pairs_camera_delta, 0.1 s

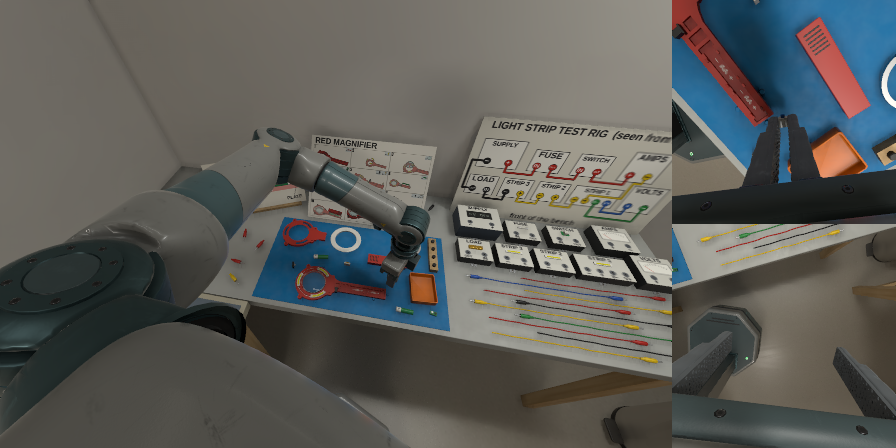R 572 193 260, 0 64 77, 84 42 -35, 128. L 168 169 779, 0 64 77, 61 -61 51, 11. Base. Head 33 50. Camera 755, 0 -64 -77

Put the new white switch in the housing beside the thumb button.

R: position x=-1 y=+0 z=+0 rotation rx=+0.0 ry=+0.1 rz=-0.1 | L: position x=-42 y=-7 z=-3 rotation rx=-0.1 ry=-19.0 rz=-22.6 grip=-3 | base forward=+0 left=+0 turn_left=+0.0 | head pan=-0.1 tilt=+0.0
